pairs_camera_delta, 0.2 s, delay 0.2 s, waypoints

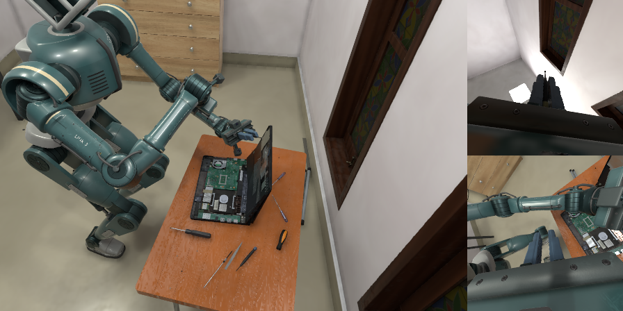R -118 -162 1087, -10 12 99, 82 57 1, 14. L 63 -65 1066, 48 18 -86, 79 -52 33, 9. Base. Camera 1069, 5 -70 -71

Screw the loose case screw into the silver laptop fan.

R: position x=-24 y=+36 z=+45 rotation rx=+40.2 ry=+5.8 rz=-13.8 | L: position x=+9 y=+57 z=+24 rotation rx=+0.0 ry=-27.4 rz=+42.7 grip=-8 | base forward=+0 left=+0 turn_left=+0.0
